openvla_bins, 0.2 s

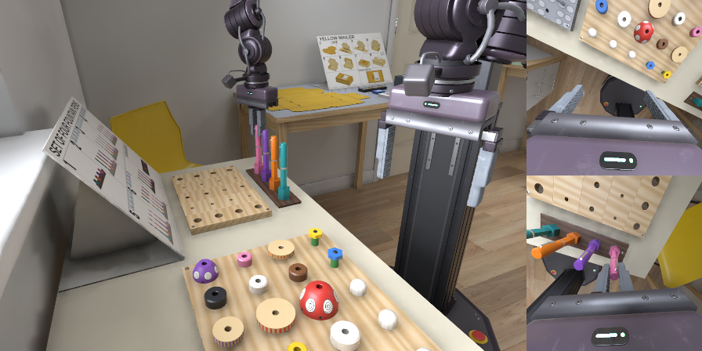R -15 -121 948, 2 91 42, -72 -28 64, 14. L 216 7 461, 3 91 42, -69 -28 67, 110. Camera 1133, -3 -91 -42

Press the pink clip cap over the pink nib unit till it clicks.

127 129 128 128 128 128 1 128 128 128 128 128 128 255
